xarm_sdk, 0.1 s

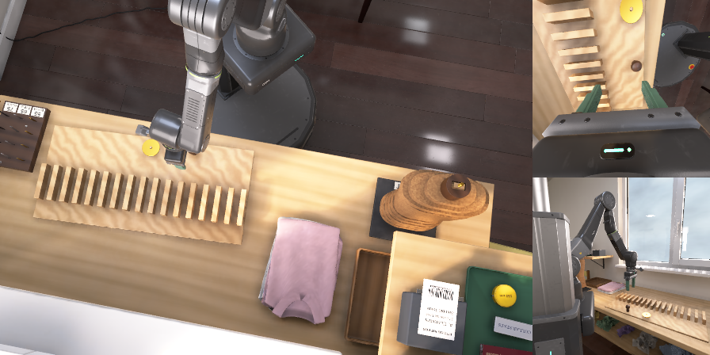R 203 -392 173, 0 1 -100, -69 73 1, 73. Base. Camera 623 -439 1478, -16 14 -98, 62 78 1
arm.set_servo_cartesian([202.6, -391.7, 173.1, 179.6, 0.3, -136.7])
arm.set_gripper_position(562)
base.move(0.0, 0.0, 0.0)

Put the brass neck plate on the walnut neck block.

arm.set_servo_cartesian([158.4, -416.1, 149.5, 179.6, -0.1, -136.7])
base.move(-0.1, -0.1, 0.0)
